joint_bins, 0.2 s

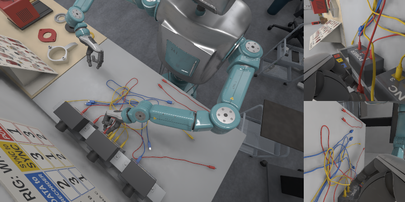R joints 75 89 -65 112 135 -53 -120, 482 -318 173, 65 24 -72, -34 94 0, 14, tips 15 26 125, 15 67 125, 6 44 74. L joints 102 16 -100 82 52 -29 -25, 678 -41 143, 81 0 -59, 7 99 10, 0, tips 15 -37 124, 16 -56 126, 6 -45 62. Torso joints 194. Base. Camera 660 174 809, -31 -20 -93, -62 78 4

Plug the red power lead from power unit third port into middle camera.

128 129 128 129 128 128 128 38 128 128 128 128 128 128 128 128 128 129 129 128 129 129 129 126 0 128 128 128 128 128 128 128 128 128 128 128 128 128
